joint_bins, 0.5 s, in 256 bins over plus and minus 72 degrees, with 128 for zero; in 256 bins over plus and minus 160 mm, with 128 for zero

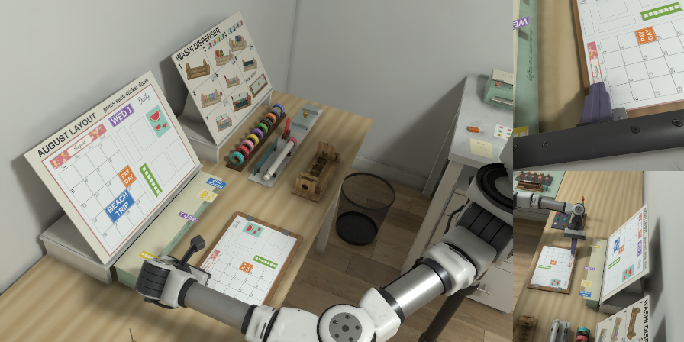R joints -46 76 87 64 61 87 93, 815 6 32, -20 -65 -73, -95 30 -1, 0. Torso joints 610. Camera 645 632 908, 6 -76 -65, -99 -14 7

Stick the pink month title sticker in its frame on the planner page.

128 128 131 147 129 116 113 0 130
